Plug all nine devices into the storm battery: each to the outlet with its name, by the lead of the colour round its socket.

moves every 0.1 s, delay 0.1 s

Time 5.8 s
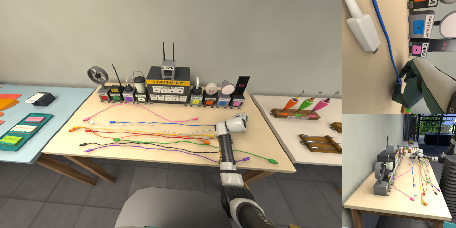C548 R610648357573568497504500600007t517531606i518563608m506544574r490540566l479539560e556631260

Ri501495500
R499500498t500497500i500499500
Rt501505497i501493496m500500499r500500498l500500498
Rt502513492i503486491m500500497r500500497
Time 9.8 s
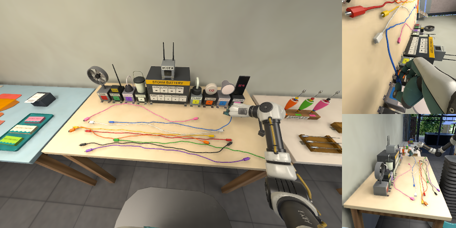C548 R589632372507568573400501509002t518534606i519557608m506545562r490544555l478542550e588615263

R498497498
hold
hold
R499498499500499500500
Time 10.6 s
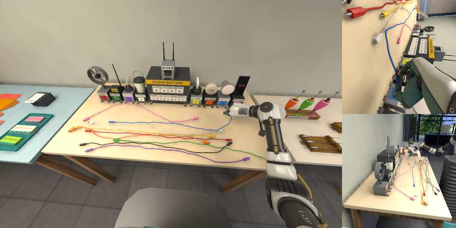C548 R589632371506568573400500508002t518534606i519557608m506545562r490544555l478542550e589615263

B521499500
B526499500
R499501504 B523499501
B513500501
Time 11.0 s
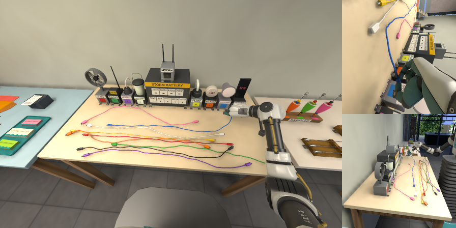C548 R589632372506568573400500508002t518534606i519557608m506545562r490544555l478542550e589615262

hold
hold
hold
hold
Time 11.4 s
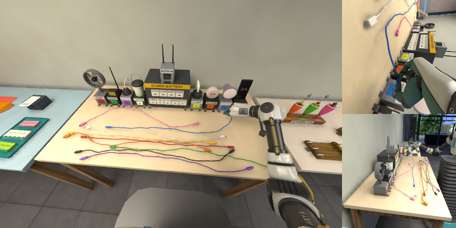C548 R589631371506568573400501508002t518534606i519557608m506545562r490544555l478542550e589615262

hold
hold
hold
hold
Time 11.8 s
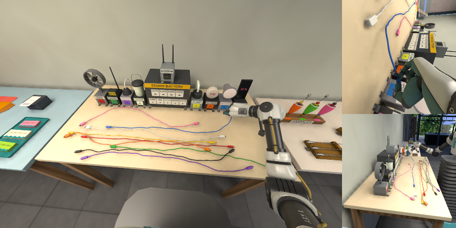C548 R589632371506568573400500508002t518534606i519557608m506545562r490544555l478542550e589615263

hold
hold
R498507508
R497516516
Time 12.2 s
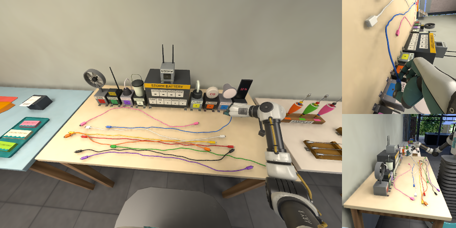C548 R589632372506568573400500508002t518534606i519557608m506545562r490544555l478542550e589615263

R497521522
R498518521500499500500
R499510519t501510495i502490494m500500501r500499500
R499504515t501512493i502488492
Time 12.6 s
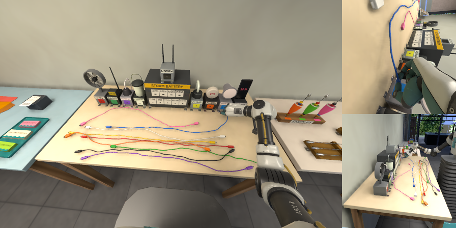C548 R588640379505568573400500507002t518534606i519557608m506545562r490544555l478542550e583614270

R500499509t501508495i501491494
Rt501508496
hold
hold
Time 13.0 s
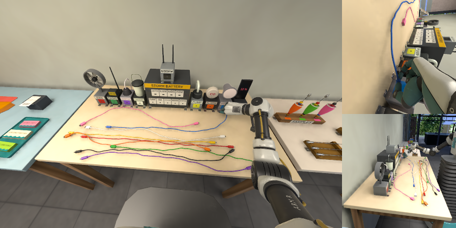C548 R589640383505568573400500507002t517534606i520557608m506545563r490543555l478542550e581611275

hold
R499498501501502500500
R499498503
R499498504500502500500
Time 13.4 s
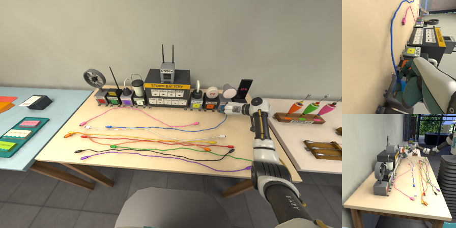C548 R589640383506568573400500508002t517534606i520557608m506545563r490543555l478542550e581611275

R499498504
R499498503
R499498502
R499498502
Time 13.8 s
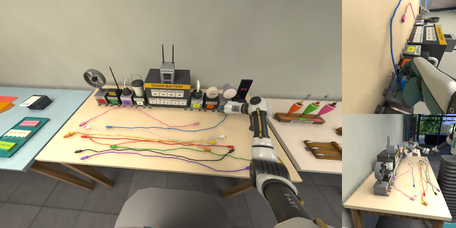C548 R589640385507568573400500509002t518534606i520557608m506545563r490543555l478542550e580611277

R499498502
Rt502509496i501490494
R499497501t501511494i501488492
Rt502514493i502486491
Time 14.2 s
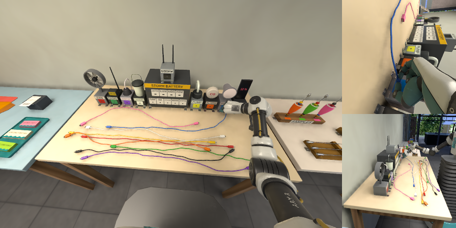C548 R589641386507568573400500509002t518534606i520557608m506545563r490543555l478542550e580610278

Rt502516492i502485490
Rt502517490i502483488
Rt502520488i504482488
hold
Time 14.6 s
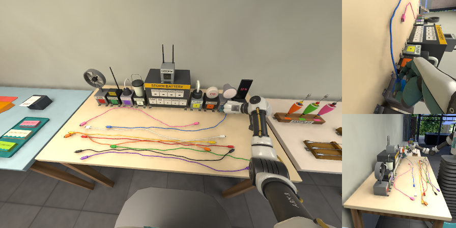C548 R589640386507568573400500509002t518534606i518557608m506545563r490543555l478542550e580610278

R500498502
R500498503i504482487
R500498504
R500498505
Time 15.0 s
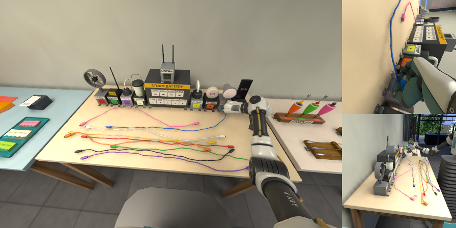C547 R589640386507568573400500509002t518534606i519557608m506545563r490543555l478542550e580610279

hold
hold
hold
R500497504
R500497505
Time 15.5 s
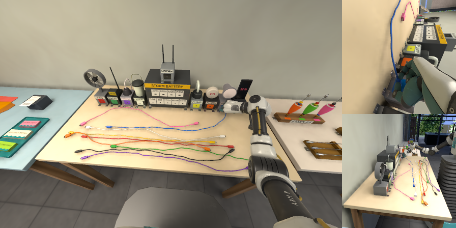C547 R589641387507568573400500509002t518534606i519557607m506545563r490543555l478542550e579609280

hold
hold
hold
R500497505
R500497507
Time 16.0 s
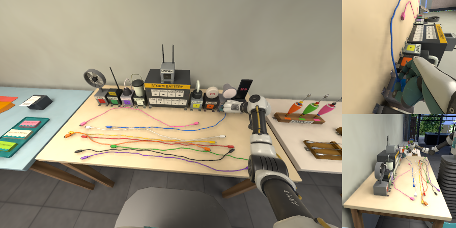C547 R589640388507568573400500509002t519534606i519557607m506545563r490543555l478542550e579609280

hold
hold
hold
R501500505i504483489
R501500506
